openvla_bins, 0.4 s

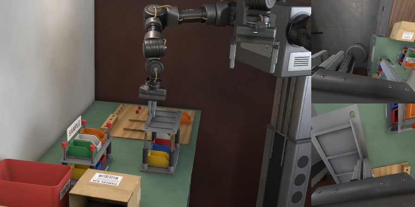R -16 45 1797, -5 94 32, -99 -10 13, 4. L 293 -114 1272, -4 94 33, -95 -14 29, 110. Base. Camera 840, 4 -94 -33

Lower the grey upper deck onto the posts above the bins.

127 144 134 128 129 125 0 128 128 128 128 128 128 255 128 128 128
